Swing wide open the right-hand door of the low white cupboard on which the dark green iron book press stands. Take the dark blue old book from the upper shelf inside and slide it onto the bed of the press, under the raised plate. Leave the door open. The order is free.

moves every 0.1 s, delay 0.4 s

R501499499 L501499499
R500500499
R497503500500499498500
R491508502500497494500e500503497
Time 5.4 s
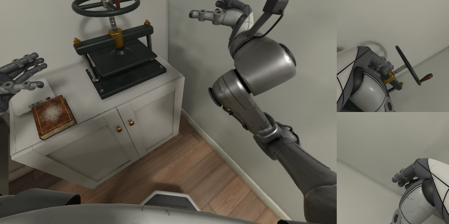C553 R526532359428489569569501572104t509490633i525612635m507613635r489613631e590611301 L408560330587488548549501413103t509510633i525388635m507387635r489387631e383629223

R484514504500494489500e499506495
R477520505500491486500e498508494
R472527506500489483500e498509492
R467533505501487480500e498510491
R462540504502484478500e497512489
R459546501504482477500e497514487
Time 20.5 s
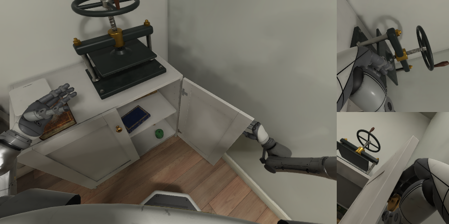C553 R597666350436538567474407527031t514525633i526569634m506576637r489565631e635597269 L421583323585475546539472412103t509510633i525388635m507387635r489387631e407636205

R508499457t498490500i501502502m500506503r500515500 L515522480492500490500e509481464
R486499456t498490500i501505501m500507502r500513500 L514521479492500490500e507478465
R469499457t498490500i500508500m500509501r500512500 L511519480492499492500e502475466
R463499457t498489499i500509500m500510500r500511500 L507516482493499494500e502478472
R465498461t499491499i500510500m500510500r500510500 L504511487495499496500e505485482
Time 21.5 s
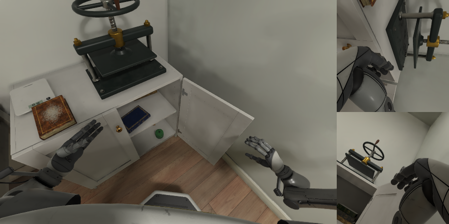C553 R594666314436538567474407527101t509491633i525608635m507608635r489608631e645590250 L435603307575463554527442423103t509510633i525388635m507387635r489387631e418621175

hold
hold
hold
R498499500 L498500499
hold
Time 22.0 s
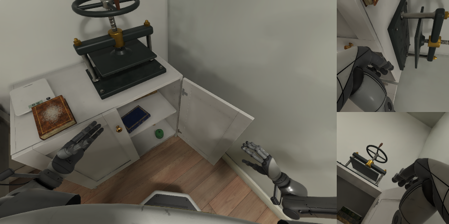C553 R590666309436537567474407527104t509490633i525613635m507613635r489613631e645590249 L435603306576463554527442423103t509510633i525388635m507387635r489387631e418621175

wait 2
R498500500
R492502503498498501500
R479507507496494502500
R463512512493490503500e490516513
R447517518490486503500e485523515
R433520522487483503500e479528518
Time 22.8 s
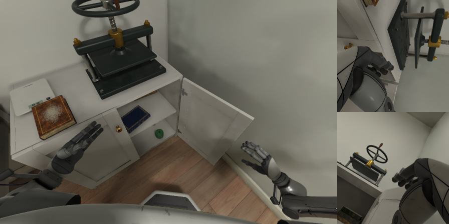C553 R589667310435537566474407527104t509490633i525613635m507613635r489613631e644591250 L435603306576463554527442423103t509510633i525388635m507387635r489387631e418621175

R422521525484482502500e472532523
R413521528481482500500e466534525
R405519532479483498500e459536527
R401514536478486496500e453536528
R400509540477491494500e447534528
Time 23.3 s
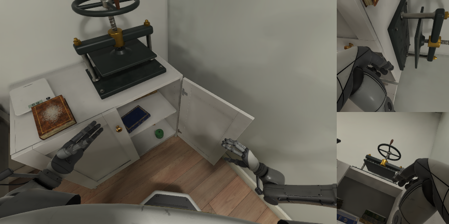C553 R563675318420543542472411537104t509490633i525613635m507613635r489613631e634604259 L435603306576463554527442423103t509510633i525388635m507387635r489387631e418621175

R402503544476497492500e442532526
R407497547477503492500e438529522
R416493548478509494500e435526517
R425489548478515495500e434522512
R433485546478518496500e435517507
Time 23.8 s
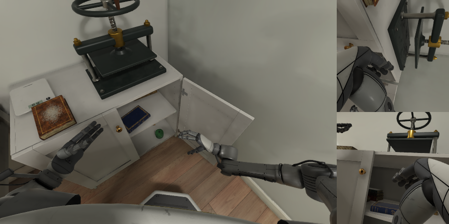C553 R512685335416555501456433560104t509490633i525613635m507613635r489613631e608622275 L435603306576463554527442423103t509510633i525388635m507387635r489387631e418621175

R442483542479521498500
R452483536481522500500
R460483530482521501500e446506499
R468485524484519502500e453502499
R476488518488517502500e461501498
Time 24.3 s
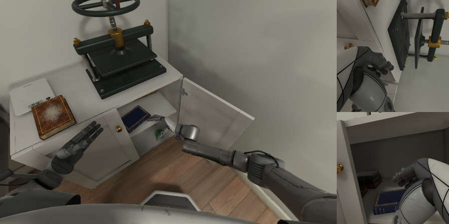C553 R471680359420560492468469589104t509490633i525613635m507613635r489613631e574632284 L435603306575463554527442423103t509510633i525388635m507387635r489387631e419621175

R484491512491514501500
R490493507494509501500
R495496503497505501500
hold
hold
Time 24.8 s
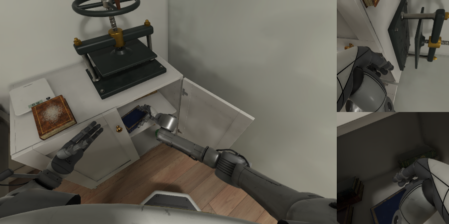C553 R453673374417556502500497600104t509490633i525613635m507613635r489613631e552633284 L435603306575463554527442423103t509510633i525388635m507387635r489387631e419621175

hold
hold
hold
hold
R502498499
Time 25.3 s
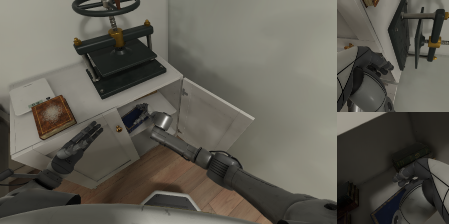C553 R451672375417556505507502600104t509490633i525613635m507613635r489613631e549633283 L435603306576463554527442423103t509510633i525388635m507387635r489387631e419621175

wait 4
L501500499
L501502499
Re504502504 L501503499e499504500
L500504499e497506500
Re504506503 L500505499e497507500
Re503507502 L501506499e499508500
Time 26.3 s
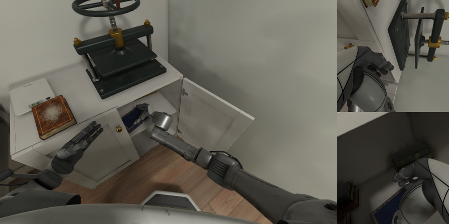C553 R451672375417556505507502600104t509490633i525613635m507613635r489613631e550633283 L435604306576463554527442423103t509510633i525388635m507387635r489387631e419621175

Re504508503 L501508499e500510500
Re505509504 L501509499e500511501
Re505509504 L501510499e499512500
Re505510504 L501512499e499513500
Re505511505 L501513499e499514500
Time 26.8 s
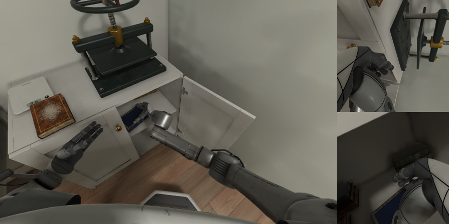C553 R451668375417556505507501600104t509490633i525613635m507613635r489613631e552633285 L435603306576463554527442423103t509510633i525388635m507387635r489387631e419621175

R501498500e505512505 L501514499e499515500
Re506512506 L501515499e499516500
Re506513506 L500516499e499517500
Re505513506 L500516499e499518501
R500498499e505514507 L501517499e499519501
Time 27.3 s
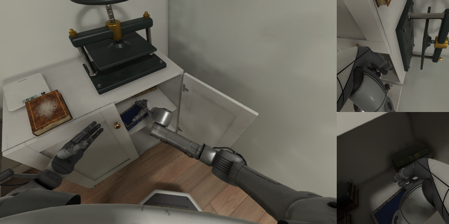C553 R451662375417556505507502600104t509490633i525613635m507613635r489613631e555632287 L435603306575463554527442423103t509510633i525388635m507387635r489387631e419621175

Re506514508 L501518499e499520500
Re505515508 L501519499e499521500
Re505515508 L501520499e499521500
Re504515508 L500521499e500522501
Re504515508 L500521499e500522501
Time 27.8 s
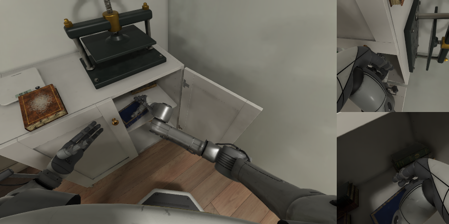C553 R451652375417556505507502600104t509490633i525613635m507613635r489613631e558630290 L435604306576463554527442423103t509510633i525388635m507387635r489387631e419622175

Re504515508 L501522499e500522501
Re503514509 L501522499e500522500
Re503514509 L501522499e501522501
Re502514508 L500523499e501522501
Re502514508 L500523500e501522501
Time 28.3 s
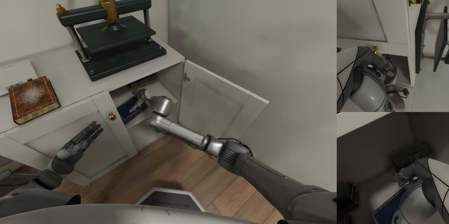C553 R451640375417556505507502600104t509490633i525613635m507613635r489613631e560627294 L435604306576463554527442423103t509510633i525388635m507387635r489387631e419622175

Re502513509 L501522499e501522501
Re502513509 L501521499e500522500
Re502513509 L501520499e499521500
Re501512509 L501520499e499521501
Re501512509 L501520499e500521500
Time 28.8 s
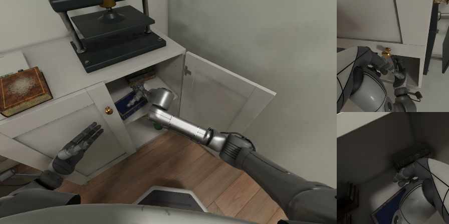C553 R451628375417556505507502600104t509490633i525613635m507613635r489613631e561622298 L435605306575463554527442423103t509510633i525388635m507387635r489387631e420621175

Re500512509 L500520499e500521501
Re500512508 L500520499e499521501
Re500512508 L501520500e499521501
Re500511509 L501520500e499521501
Re500511509 L501519499e499521500
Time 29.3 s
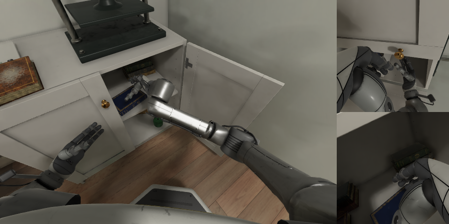C553 R451618375417556505507502600104t509490633i525613635m507613635r489613631e562618303 L435605306576463554527442423103t509510633i525388635m507387635r489387631e420622175

Re500511509 L500519499e499521500
Re499511508 L500520499e499521500
Re499511508 L501520499e498521500
Re499510509 L501518499e497521500
Re499510509 L500517500e497521500
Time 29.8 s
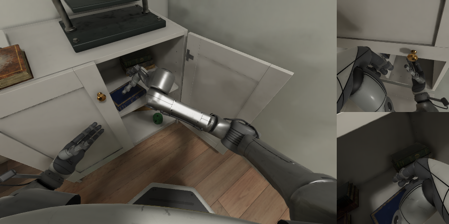C553 R451606375417556505507502600104t509490633i525613635m507613635r489613631e562613307 L435605306575463554527442423103t509510633i525388635m507387635r489387631e420622175

Re499509508 L500517500e497520501
Re499509508 L501516499e497519500
R501499500e499508507 L501515499e498517500
Re499507506 L500514499e499515500
Re499506505 L500513500e499514501
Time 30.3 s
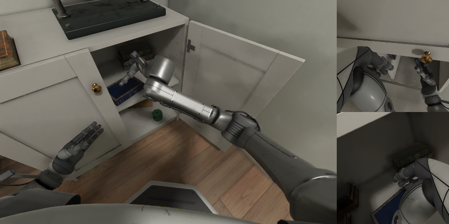C553 R451595375417556505507502600104t509490633i525613635m507613635r489613631e562608312 L435604306575463554527442423103t509510633i525388635m507387635r489387631e419622175

Re499506504 L501512500e500513501
Re499505504 L501511499e500512500
Re499504504 L500509499e500510500
Re499504503 L500508499e499509500
R500500499 L501507500e499507500
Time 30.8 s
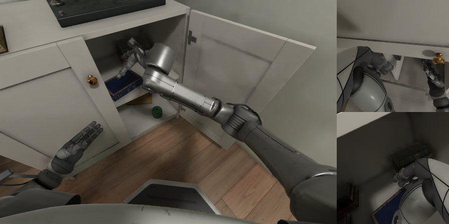C553 R451586375417556505507502600104t509490633i525613635m507613635r489613631e561602315 L435603306575463554527442423103t509510633i525388635m507387635r489387631e418621175

L501506500e500506500
L500505499e500505500
L500503499e500504500
Le500503500
L501500500
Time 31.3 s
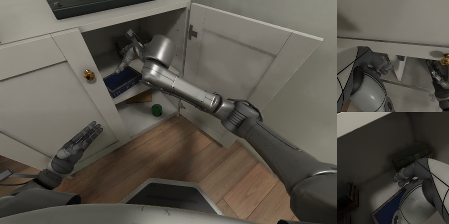C553 R451582375417556505507502600104t509490633i525613635m507613635r489613631e561600316 L435603306575463554527442423103t509510633i525388635m507387635r489387631e418621175

hold
hold
hold
R501502499 L500502499
R501508499e500508500 L500508499e499508500
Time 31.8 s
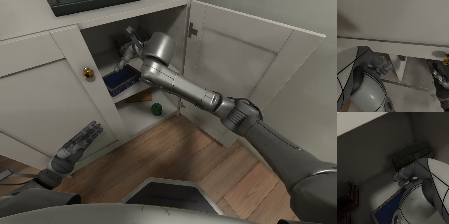C553 R451580375417556505507502600104t509490633i525613635m507613635r489613631e561599317 L435603306576463554527442423103t509510633i525388635m507387635r489387631e419621175

R501516500e500516501 L501516499e498517500
R500523500e500523500 L501522500e500523500
R500524499e500524498 L500525499e503523501
R501523499e500523498 L500524499e503522500
R501521499e500522499 L500521499e501521500
R501520499e500521500 L501519500e500521501
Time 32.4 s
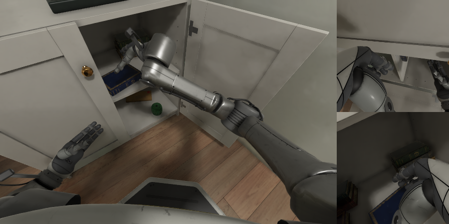C553 R451581375417556505507502600104t509490633i525613635m507613635r489613631e561600316 L435604306576463554527442423103t509510633i525388635m507387635r489387631e419622175

R500519499e500520500 L501519500e499521500
R500519500e500520500 L501519499e499521500
R500515500e499518502 L500515499e495520500
R501508499e499512502 L500508500e494514500
R501501499
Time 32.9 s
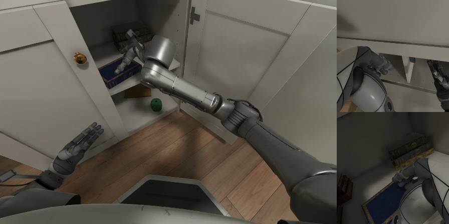C553 R451582375417556505507502600104t509490633i525613635m507613635r489613631e561601316 L435605306575463554527442423103t509510633i525388635m507387635r489387631e420622175

hold
hold
hold
R494500504t500503501i500498501m500499500r500499500e500492505
R488501509t501507501i500494501m500496500r500496500e499482510
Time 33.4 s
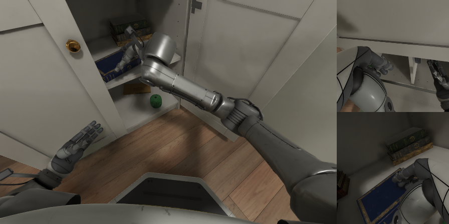C553 R451580375417556505507502600104t509490633i525613635m507613635r489613631e561599317 L435603306576463554527442423103t509510633i525388635m507387635r489387631e418620175

R482502513500501500500t502510501i500491501m500492500r500493500e496475513
R479502517t502511500i500491500m500490500r500490500e488478511
R476503520500502500500t502509500m500489500r500489500e478485507
R473503520t502509500i500495499m500489500r500489500e471490503
R473503520501502500500t502510500i500493499m500489500r500490500e469490502
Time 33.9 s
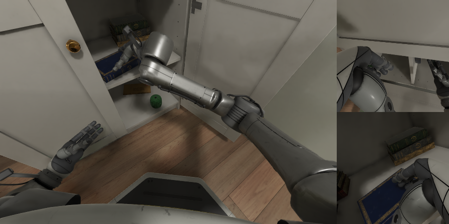C553 R447581378417556505507502600097t509495634i525607637m507610635r489611631e560592320 L435603306576463554527442423103t509510633i525388635m507387635r489387631e418621175

R473504521501502500500t501504500i500491500m500495500r500495500
R473504521501502500500t501503500i500496500m500495500r500495500
R473504520t500502500i500496500m500496500r500496500e468485500
R475505517500502500500t500502500i500499500m500499500e474478502
R478507514t500511499i500494499m500497499e477479501
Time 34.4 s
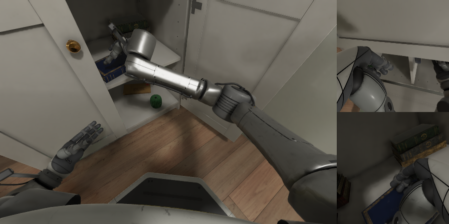C553 R434583389418556507509502600067t512510634i525595635m506593635r489594631e546585323 L435603306575463554527442423103t509510633i525388635m507387635r489387631e419621175

R482508511t500501500i500498500m500499500e480484499
R485509508501501501500t500505500i500497500m500497500e483488499
R487509505t499495500i500501500m500500501e486491498
R491507503e489494498
R499504498i500501500m500501500e500497501
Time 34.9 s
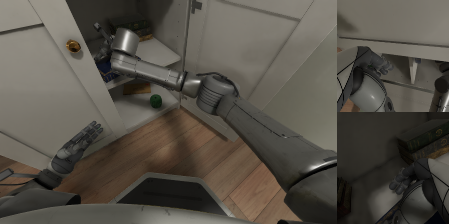C553 R421587399418557508511502599055t513517634i525588635m506589635r489590631e532575323 L435603306575463554527442423103t509510633i525388635m507387635r489387631e419621175

R507500493e512499504
R514498488e523500507
R519499484r499499500e528504507
R522501482e531508505
R523500481r498496500
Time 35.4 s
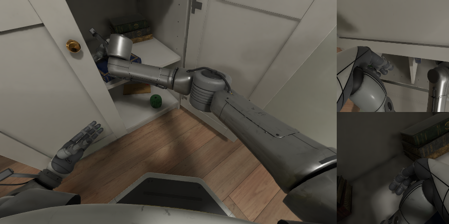C553 R416591400418556509512501599059t512513634i525588635m506588636r489590631e531572324 L435603306576463554527442423103t509510633i525388635m507387635r489387631e419620175

R523500481r497495500
R520500482r498496500
R516500485r498496499
R511500489
R507500494r498496500
